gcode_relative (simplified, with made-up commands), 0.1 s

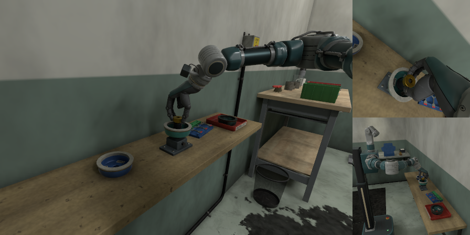R 565 -203 966, -2 -1 -100, 100 4 -2, 27, tips 16 25 124, 23 68 125, 5 67 125, -10 42 56, -22 42 51. Base. Camera 166 260 1165, 63 -71 -31, -74 -67 5

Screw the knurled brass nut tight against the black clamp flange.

G91 G1 X-0.1 Y-0.4 Z0.9 A-0.1 B0.0 C-11.4 S12.6
M100 (thumb) 0.4 1.1 -1.0
M100 (index) 0.1 -1.9 -1.0
